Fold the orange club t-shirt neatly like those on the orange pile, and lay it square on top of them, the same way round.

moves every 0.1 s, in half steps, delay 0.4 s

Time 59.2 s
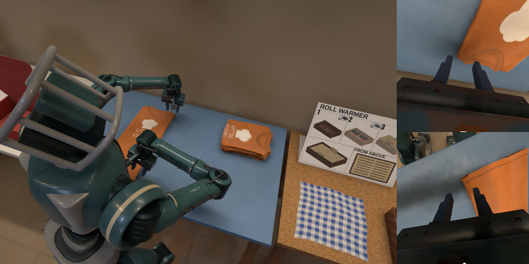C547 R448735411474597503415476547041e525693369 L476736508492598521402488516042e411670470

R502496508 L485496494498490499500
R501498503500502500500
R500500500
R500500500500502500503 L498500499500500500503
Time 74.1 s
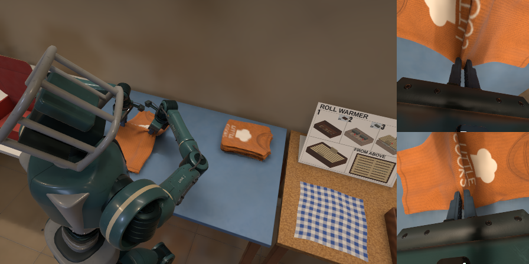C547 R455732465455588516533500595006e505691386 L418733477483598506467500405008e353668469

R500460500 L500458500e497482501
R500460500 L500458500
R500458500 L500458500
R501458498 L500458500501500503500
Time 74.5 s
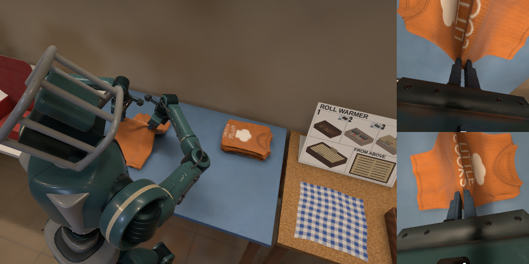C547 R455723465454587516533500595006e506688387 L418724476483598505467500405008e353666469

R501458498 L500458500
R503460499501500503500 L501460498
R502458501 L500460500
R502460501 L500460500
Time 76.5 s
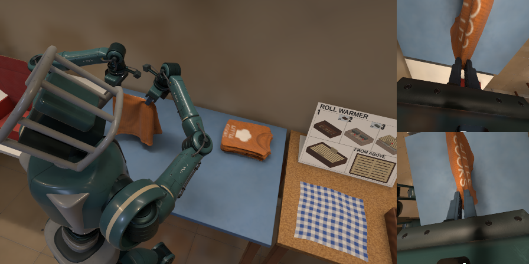C547 R456685465451585517532500595006e507669391 L419686476480598507467500405008e357649470

hold
L500500500
hold
hold
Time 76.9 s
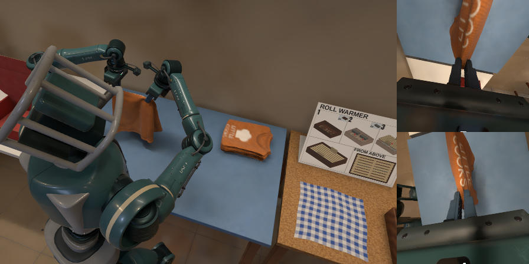C547 R456682465450585517532500595006e507668391 L419683476480598507467500405008e357646469

hold
hold
B500499500
B502496500
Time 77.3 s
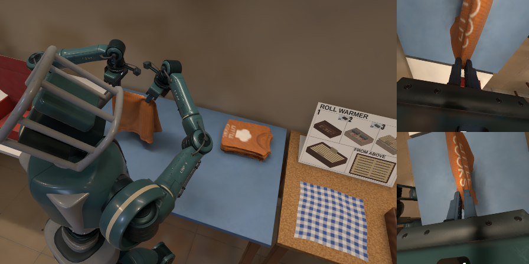C547 R456682465450585517532500595006e507668391 L419683476480598507467500405008e357646469

B504491500
B506487500
B507482499
B509478499
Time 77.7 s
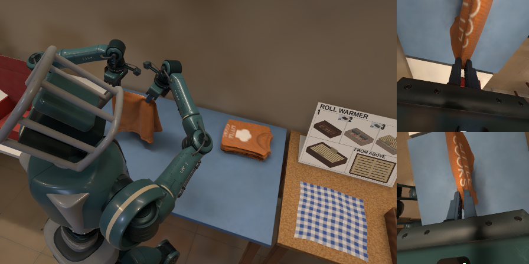C547 R456682465450585517532500595006e507668391 L419683476480598507467500405008e357646469

B510474499
B512471499
B513468499
B514466499
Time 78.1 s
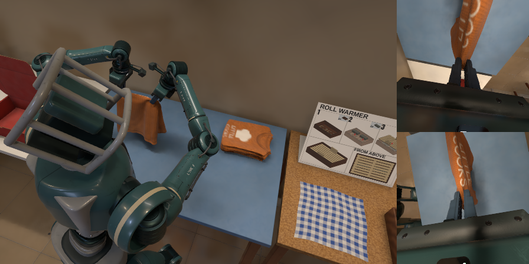C547 R462682463450585517533500595006e512668389 L426683474480598507467500406008e363646468

B514464499
B515463499
B516462499
B516461499
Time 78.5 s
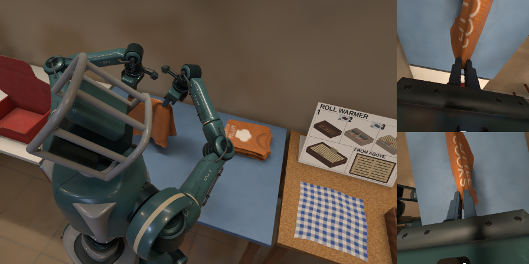C547 R476682458450585517533500594006e525668385 L439683470480598507467500406008e375646464

B516461499
B516461499
B515463499
R500500500 B514465499
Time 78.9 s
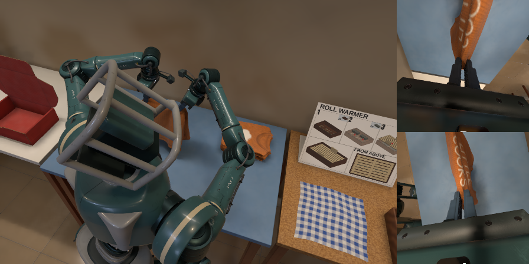C547 R492682452450585518533500594006e541668379 L456683464480598507467500406008e391646458

B513467498
B513469499
B511473499
L500500500 B510476499
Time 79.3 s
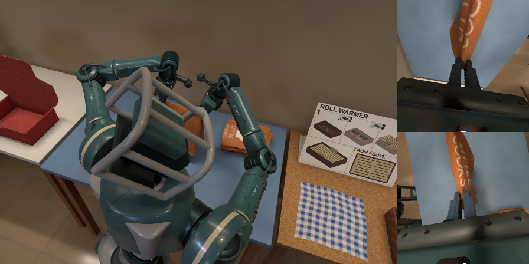C547 R509682446450585518533500594006e558668373 L473683458480598507466500406008e408646452

B508480499
B507484500
B505489500
B503493500
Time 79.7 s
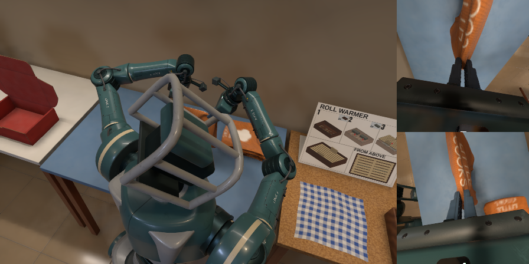C547 R522682441450585518534500594006e571668368 L486683453480598507466500406008e422646448

hold
hold
hold
hold
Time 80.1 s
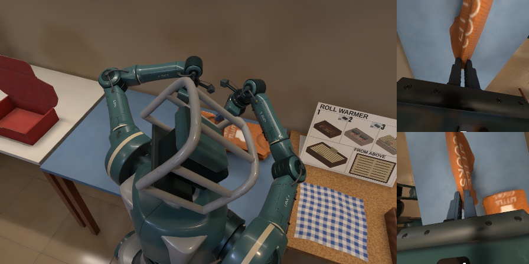C547 R529682439450585518534500594006e578668365 L493683451480598507466500406008e430646446

hold
hold
hold
hold
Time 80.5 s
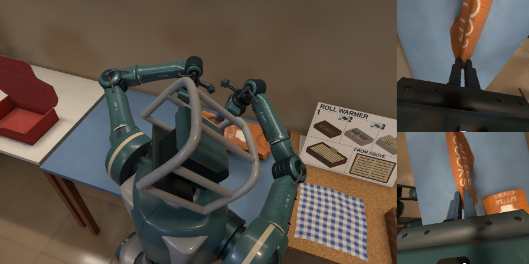C547 R529682439450585518534500594006e579668365 L493683451480598507466500406008e430646445

hold
R505498498500504500500 L506498501500502500500
R509494496500506500500 L512494504502506501500e509486500
R514492496502508501500 L517492507503508499500e512482499
R514492496503508499500 L519490508503510499500e513484500
R514492496503510499500 L520492509503510499500e515486501
R515490497502510501500 L520492509503510499500e516482500
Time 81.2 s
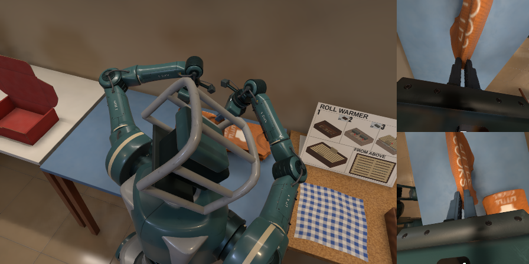C547 R529682439450585518535500594006e579668365 L493683451480598507466500406008e431646445

R518490496502512501500 L523490508503512499500e516480500
R519490494501512498500 L525488509503512499500e521480500
R519492494501512498500 L527490510503512499500e520474497
R519492494503514499500 L526490511503514499500e521472495
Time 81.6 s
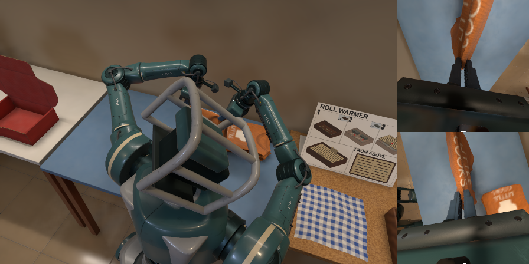C547 R532680438452585523540498591006e582668363 L497681453481598510459502409008e434643445

R521490495503514499500 L528490511504514500500
R521490495503514499500 L530492511505514498500
R520492497503516499500 L534492513504516497500
R522494496503516499500 L534492513504516497500
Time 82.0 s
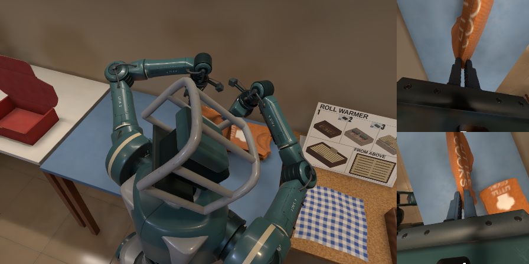C547 R536679437454584528548497588006e586668361 L502679455483598513452503412008e437638445

R522494496503516499500 L536494513505516498500
R525494495504516500500 L538496513505516498500
R524494497504518500500 L539494516505518498500
R524496497503518499500 L539494516504520497500
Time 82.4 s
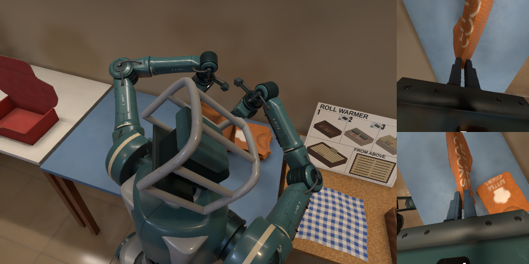C547 R540677436458584534557495582006e590668358 L508678457485597518443506418008e442635445

R524496497504520497500 L542494515505520496500
R524494497504520497500 L543494516506518497500
R526494498504520497500 L544494515506518497500
R525494500504520497500 L546494515506520497500
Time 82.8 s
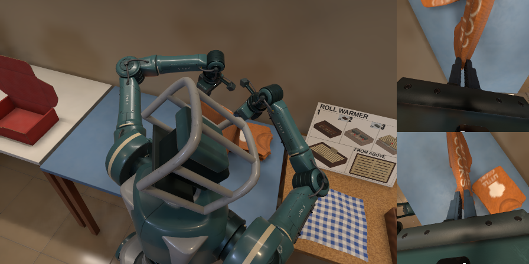C547 R545675435463583542567493574006e593669354 L516676460489597523433509426008e448634446

R527496501504520497500 L547496518505522496500
R527496501505520498500 L548496516505522496500
R527496501506520497500 L548496516506520494500e527494496
R526496502505520496500 L551496516506520494500
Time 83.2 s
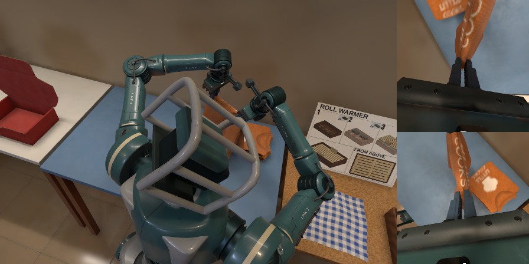C547 R550674435471583548577490564006e596668351 L525675464494596527424514436008e454633446

R524496502505522496500 L551496516506520494500
R526496502505522496500 L551498516506520494500
R528498503503520495500 L551496516506520492500
R526498502503520495500 L552498514506520492500
